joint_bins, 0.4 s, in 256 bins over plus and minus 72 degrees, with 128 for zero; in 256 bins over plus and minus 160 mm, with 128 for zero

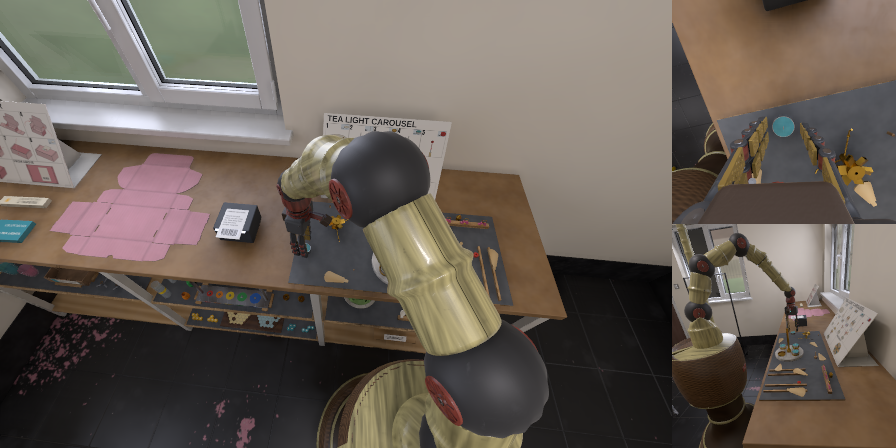R joints -31 20 34 85 0 40 -44, 534 307 51, 0 0 -100, 97 -26 0, 52. Torso joints 185. Base. Camera 50 197 865, 57 1 -82, 2 -100 0

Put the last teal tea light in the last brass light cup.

128 129 129 128 128 126 128 24 128 128 128 128
